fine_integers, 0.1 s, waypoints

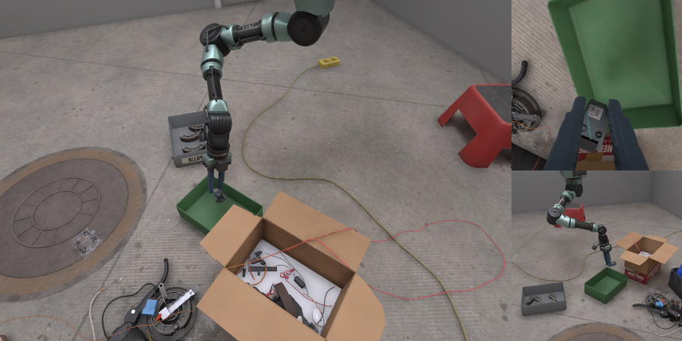R 409 139 214, 20 17 -96, -95 -22 -24, 24. Camera 471 693 967, -22 -59 -77, -94 35 0
40851,13919,21443,-22638,17794,-850,2398

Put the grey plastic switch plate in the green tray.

42602,8280,12003,-25391,15666,-1272,1625
